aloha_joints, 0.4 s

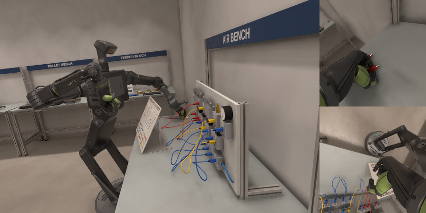R joints 90 88 -67 116 112 -96 -152, 375 -364 321, 67 28 -69, -73 12 -67, 15, tips 17 26 107, 17 68 108, 6 44 74, -10 40 66, -21 39 60. L joints 60 61 -96 96 -145 83 -29, 440 452 -4, 24 4 -97, 8 -100 -2, 7, tips 18 -30 106, 19 -60 108, 6 -44 74, -10 -40 66, -22 -39 60. Torso joints 460. Base. Camera 968 -1085 554, -43 87 -25, 90 42 -11
[1.046, 1.073, -1.676, 1.677, -2.531, 1.453, -0.501, 0.08, 0.018, -0.030, 0.106, 0.019, -0.060, 0.108, 0.006, -0.044, 0.074, -0.010, -0.040, 0.066, -0.022, -0.039, 0.060, 1.564, 1.529, -1.169, 2.027, 1.956, -1.683, -2.658, 0.15, 0.017, 0.026, 0.107, 0.017, 0.068, 0.108, 0.006, 0.044, 0.074, -0.010, 0.040, 0.066, -0.021, 0.039, 0.060, 0.460, 0.000, 0.000, 0.000]

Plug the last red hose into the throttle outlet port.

[1.042, 1.069, -1.680, 1.667, -2.534, 1.449, -0.503, 0.03, 0.018, -0.035, 0.104, 0.019, -0.054, 0.105, 0.006, -0.044, 0.074, -0.010, -0.040, 0.066, -0.021, -0.039, 0.059, 1.565, 1.527, -1.169, 2.027, 1.955, -1.684, -2.656, 0.15, 0.017, 0.026, 0.107, 0.017, 0.068, 0.108, 0.006, 0.044, 0.075, -0.010, 0.040, 0.066, -0.021, 0.039, 0.060, 0.460, 0.000, 0.000, 0.000]
